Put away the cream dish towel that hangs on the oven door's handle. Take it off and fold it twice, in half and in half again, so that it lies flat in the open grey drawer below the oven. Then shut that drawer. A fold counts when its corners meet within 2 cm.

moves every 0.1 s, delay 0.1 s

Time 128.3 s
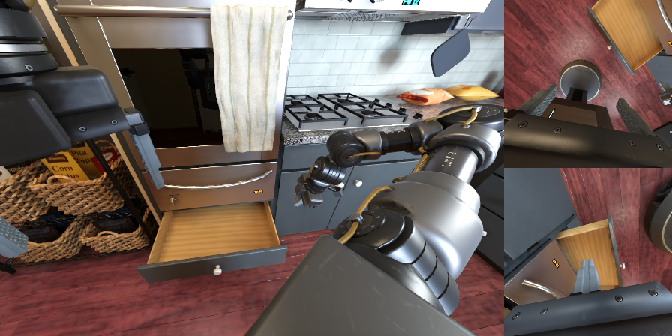C536 R539624366474593525505527404000e614534339 L457532283500600500571500570110e430464219

R456542499504496505500
R456542499504496506500
R457542500505495506500
R457542500505495505500
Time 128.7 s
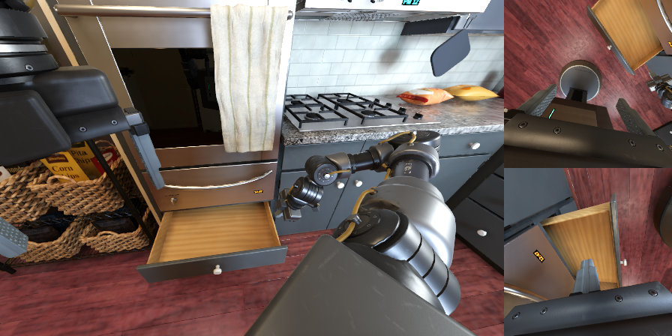C536 R522640365466590528508532406000e605553351 L457532283500600500571500570110e430464219

R457543500505495505500
R457542500504495505500
R460543499504496505500
R463542499504496505500
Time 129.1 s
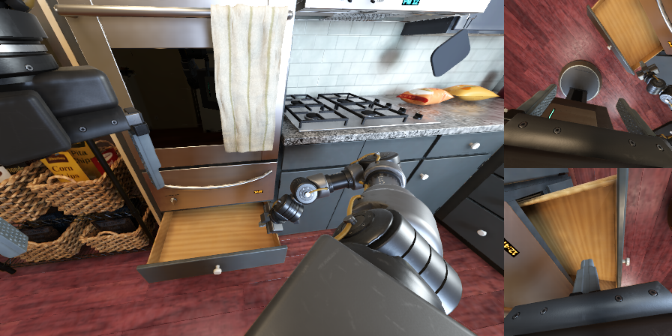C536 R507655365459586530512537408000e596573356 L457532283500600500571500570110e430464219

R471543499503497504500
R479543499502497503500e485535494
R488543498
R495541498
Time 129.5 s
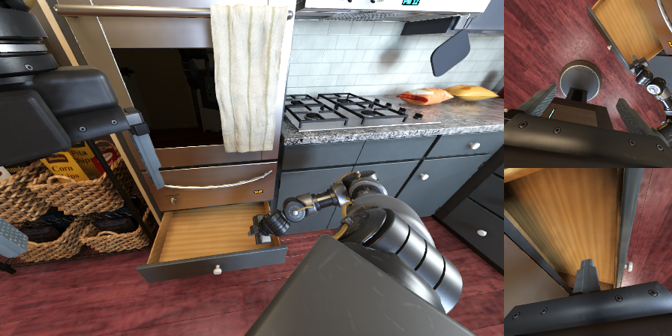C536 R495674364453583531514542410000e588589354 L457532283500600500571500570110e430464219

R500536495501500501500
R502529492
R503520486
R503511482499500500500
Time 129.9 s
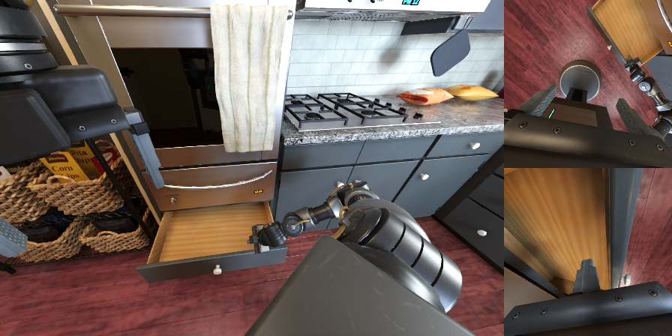C536 R494687362452582531514542411000e585599350 L457532283500600500571500570110e430464219

R503505477
R503502475499500500500
R504501470498500500500
R504501470498500499500
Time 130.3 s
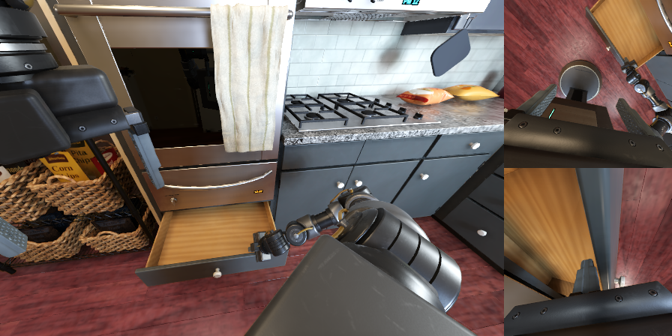C536 R495689355452582531514542410000e586601348 L457532283500600500571500570110e430464219

R504501470498500499500
R504501470498499499500
R503501472498499500500
R503501476
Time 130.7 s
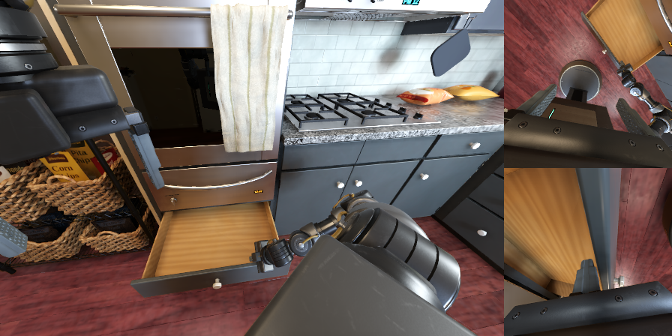C536 R497689343453584529514539409000e588604345 L457532283500600500571500570110e430464219

R502501481499500500500
R502501487
R501501493
R500501496
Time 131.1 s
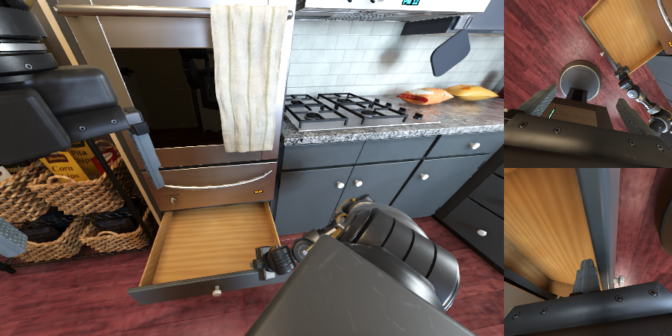C536 R498689338453584528514538409000e589606342 L457532283500600500571500570110e430464219

hold
hold
R500497501 L500501503500499498460
R500491503502499500530 L500503507500497496460
R500481508505500501500e503492504 L500507513501494493460
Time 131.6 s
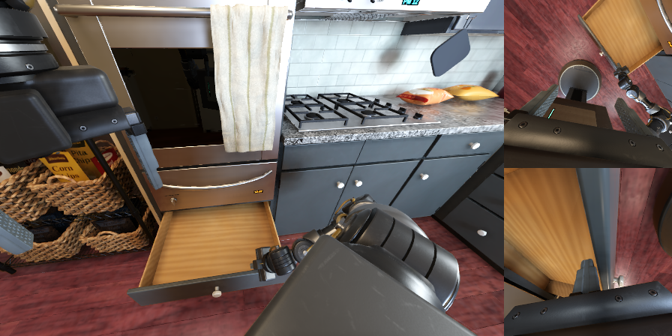C536 R498688337453584528514538409000e589606342 L457532284501600500571499571097e430464219

R500474512508500501500 L501510519501491490460
R498467518512501501500 L501512524502489487460
R497466521515501501500 L501514528502488485469
R496467523517502501500 L501515530502487484500
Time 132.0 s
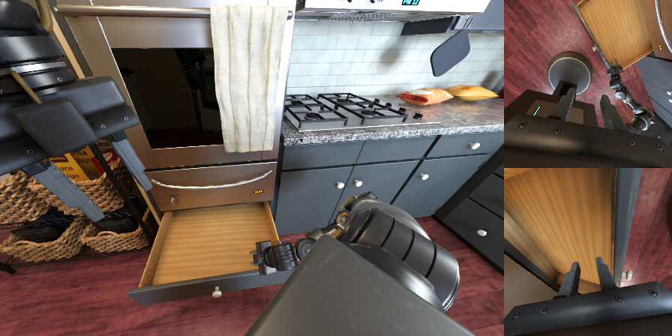C536 R498680341452580535514547413030e591603343 L458536290513599502563491577047e421469225

R496469525518503500500 L502515530502487484500
R496471526520505500500 L502515530502487484500
R496473526521505500500 L502514530502487484500
R497474526521506500500 L501515530502486484500
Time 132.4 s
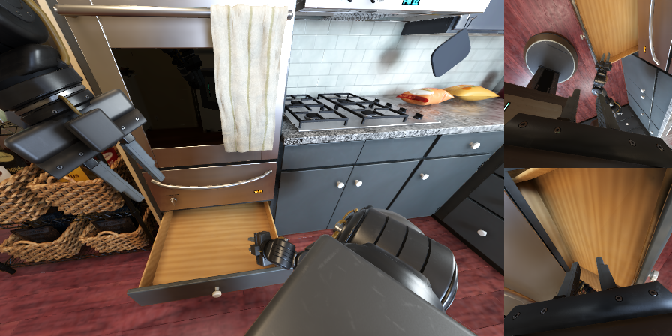C536 R496666351453568556510568427030e591612335 L458542303534594509543476587030e407480234

R496474528521506499500e482540458 L501515530502486484500
R496474527521506499500e484536454 L501515530502486484500
R496473527522506499500e485532454 L502515530502487484500
R496472527522505500500e485526459 L502515530502487484500
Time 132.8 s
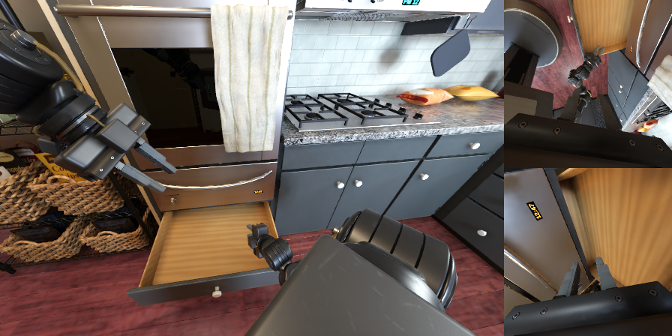C536 R495656361458551575506584446030e585626320 L459548314551584519520467592030e396493241

R495472527522505500500e484523465 L502515530502487484500
R496473526521505500500e483519470 L501514530503487484500
R496472525521505500500e483514480 L502515530503486484500
R499471524520505501500 L502515529502486484500
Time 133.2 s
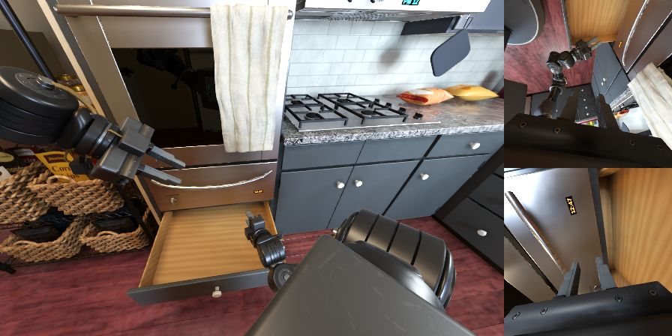C536 R493646371463528589504596471030e579635306 L459553326563572531497463593030e387508246

R502468522521505501500 L502515529502487484500
R507466519520505502500 L501515530502487484500
R512463516520504503500 L502515530502487484500
R516460515520504504500 L502515530502486484500
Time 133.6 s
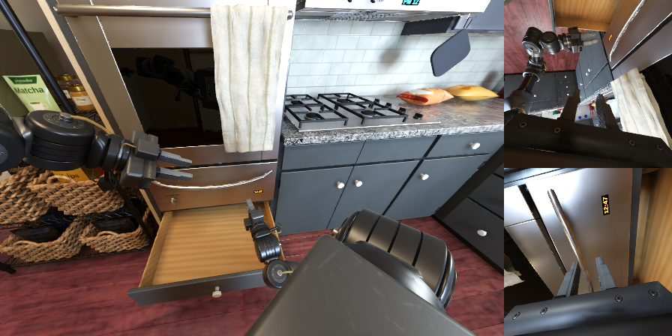C536 R494634380469503595501600497030e575637305 L460559337570557544473464589030e382523249

R519458514520504505500e507497500 L502515530502486484500
R520457513520504505500e506498499 L502515530502486484500
R521457512520504505500e506496504 L502514530502487484500
R521457512520504505500e506493512 L502514530502487484500
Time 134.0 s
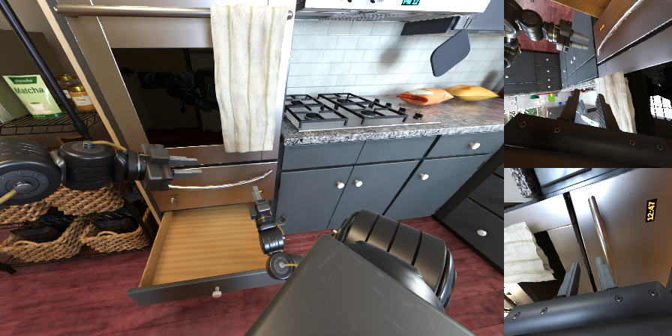C536 R501618385474476594496597523030e577636306 L461565349571541558450471582030e380540253

R521457512520504505500e504492516 L502515530502486484500
R521457512520504505500 L501516530502486484500
R520457512520504505500e500496512 L502515529503486484500
R518461511518504504500e497499506 L501515530503486484500
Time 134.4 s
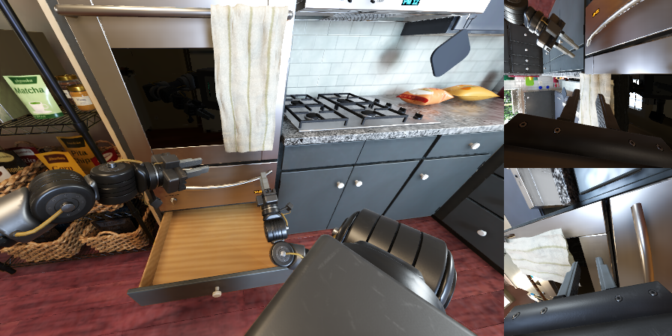C536 R509601390482451585491587548030e580633312 L461571361566525571432481570030e383556256

R516467509515503504500e496500505 L502515529502487485500
R512476506511503503500e498498507 L501513527502488486500
R508484505508502502500e498497508 L502511523502490488500
R504492502e499499504 L501508517501492491500
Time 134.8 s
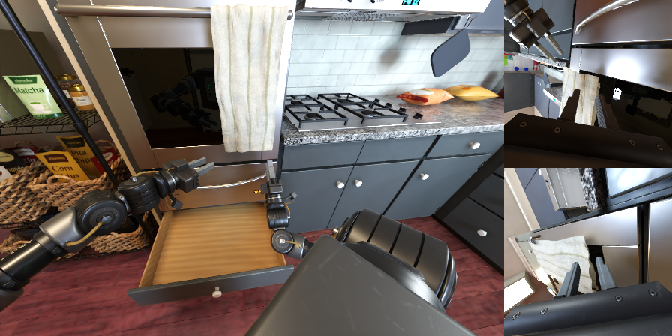C536 R515590393488436575490576564030e579632315 L462576371557510582418494557030e389571260

L500505511501494494500
L500502505
hold
hold
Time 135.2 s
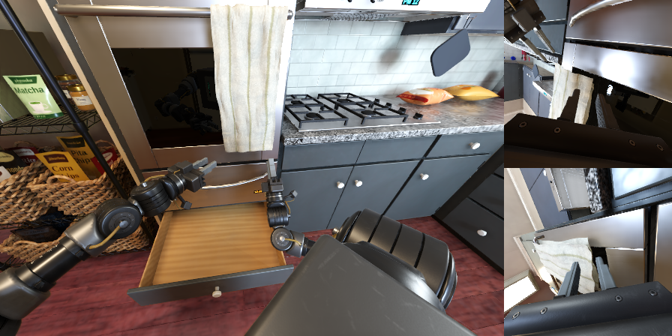C536 R515588393488434574490575565030e579632316 L462578375552505585414500552030e394578262

hold
R500498502501500500506 L504499505500500500516
R500497503 L508500512499499500500
R501494506 L515500521499498500500
R501493507 L518501526499497500500
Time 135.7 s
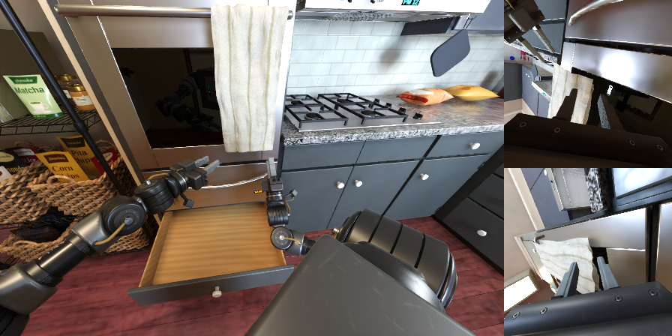C536 R515587394488433573490574566036e578632316 L464578378551506586414500551045e396578263

R501491508 L520500529500497500500
R501492508 L519500529499497500500
R500490509 L517501527
R499489510 L515501523
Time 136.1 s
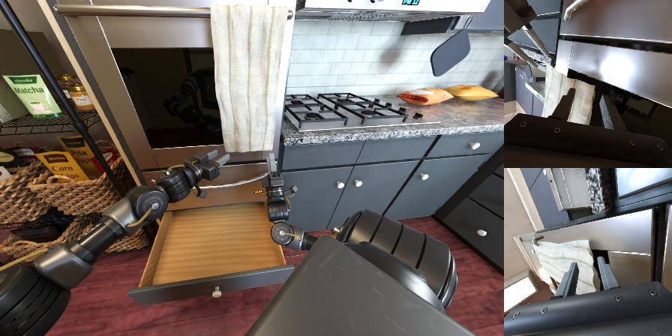C536 R516584397488433574490574566036e578631319 L471578389548507587412501548046e408576271

R499487511 L512502520500499500500
R498487511 L511501517
R499488510501500500500 L511501513
R499492508 L510500508
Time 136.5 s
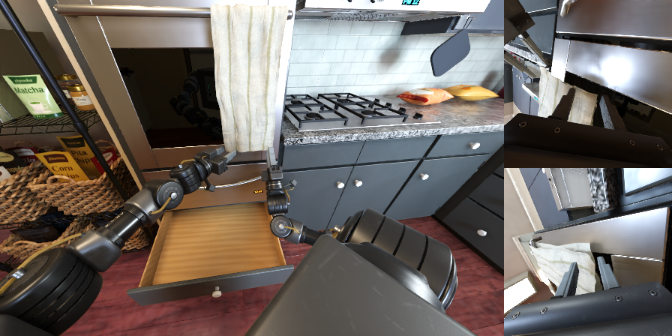C536 R515580401488433573490574566036e578629322 L475579396548507588412501548046e419573276

R499496504 L509500503
R499498501 L506499499
L504499498
hold
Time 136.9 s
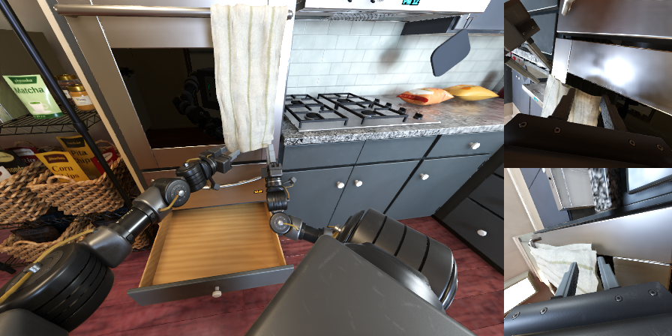C536 R515578403489433573490574567036e577628324 L479579398547507588412501547046e424573278

hold
R500500500500500500464 L500500500500500500460
L500500499500500500460
L500500499500500500460
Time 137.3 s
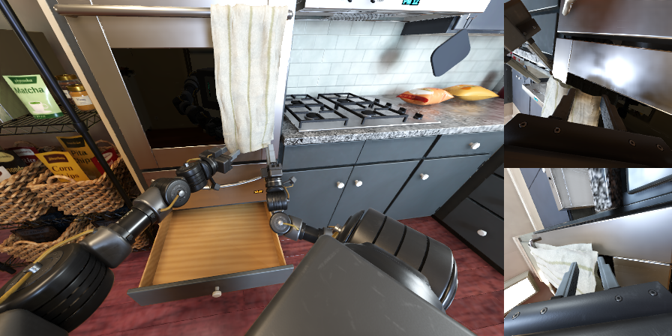C536 R515578403488433573490574567028e577628324 L479579398547507588412501547038e424573278

L500500500500500500490
L500500500500500500492
L500500500500500500495
hold
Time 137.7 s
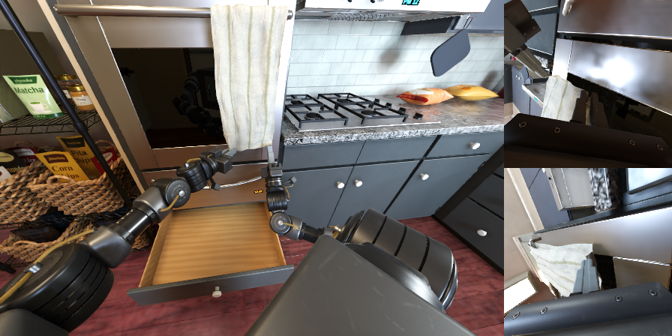C536 R515578403489433573490574567000e577628324 L479579398547507588412501547003e424573278

hold
hold
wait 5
R500500499 L500499499
R500499495 L499498495
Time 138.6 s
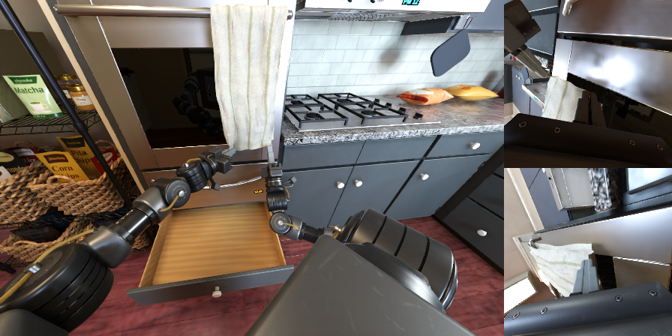C536 R515578403489433573490574567000e577628324 L479579398547507588412501547002e424573278

R500498491 L497497489
R501496484 L495496482
R501495480 L494496476
R501495481 L495496478
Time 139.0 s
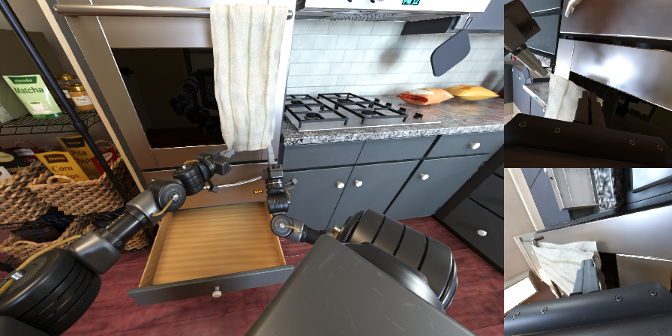C536 R515577399488433573490574566000e578629323 L478578393547507588412501547002e419574276

R501496486 L496497483
R501498493 L497498491
hold
hold
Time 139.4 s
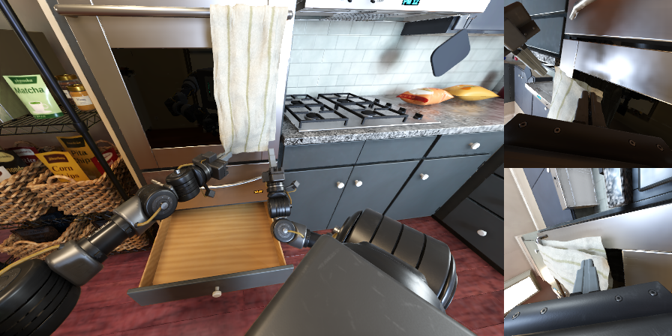C536 R516576394488433573490574566000e580629320 L477577388547507588412501547002e411575273

hold
hold
hold
hold
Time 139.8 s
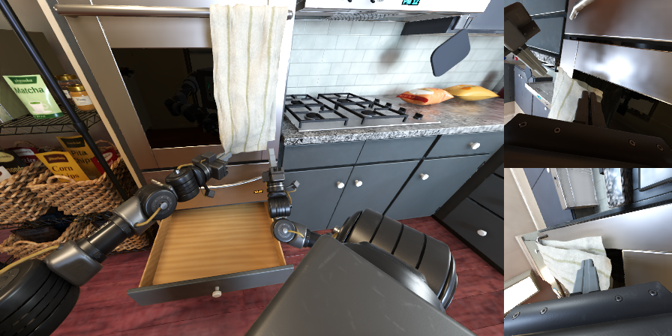C536 R516576394489433573490574567000e580629320 L476577388547507588412501547002e411575272

hold
hold
hold
hold
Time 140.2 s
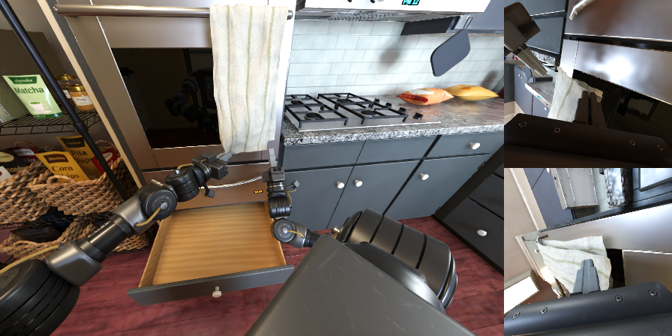C536 R516576395489433573490574567000e580629320 L477577388547507588412501547002e411575272

hold
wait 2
R498505499500500500536
R496511498
R494518498
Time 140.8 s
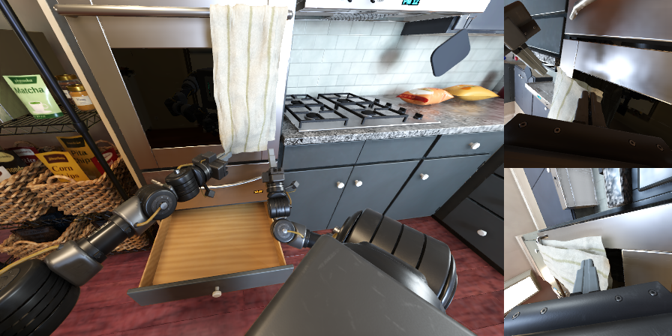C536 R515577394489433573490574567000e579629320 L477577388547507588412501547002e411575273

R492521499499500500500
R491517502
R491509506
R492499511
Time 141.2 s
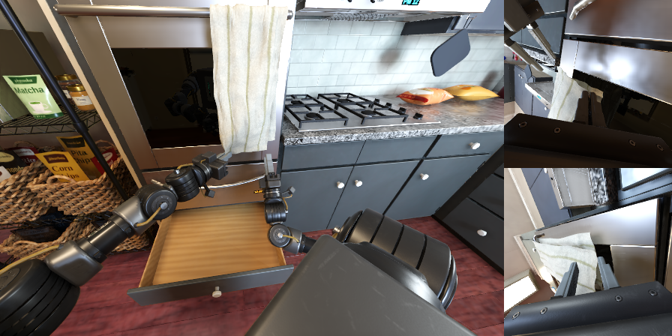C536 R512584395489433573490574566036e576632317 L477577388547507588412501547002e411575273

R494491513
R496486514e495494516
R497486513e497493515
R498488510
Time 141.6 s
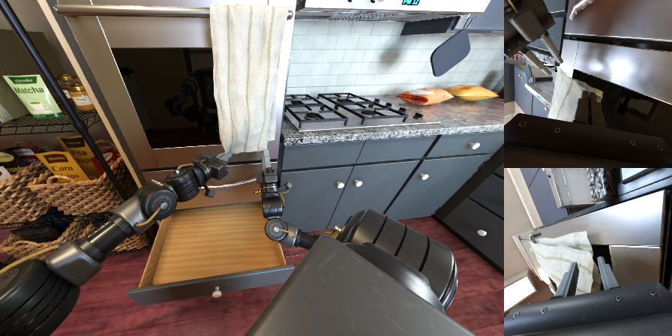C536 R510581399489433573490574566036e573632321 L477577388547507588412501547002e411575273

R499491507
hold
R499498502
hold
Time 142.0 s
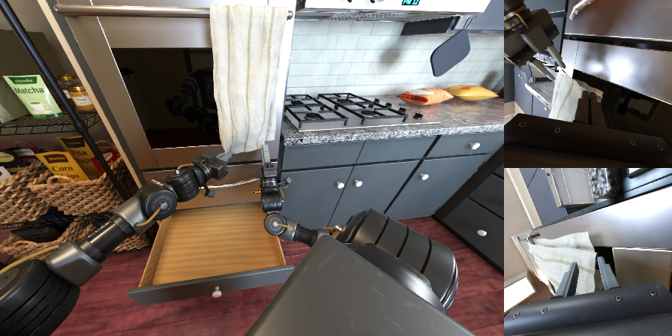C536 R510578402489433573490574566036e572630325 L477577388547507588412501547002e411575273

R500500500500500500464
hold
hold
hold
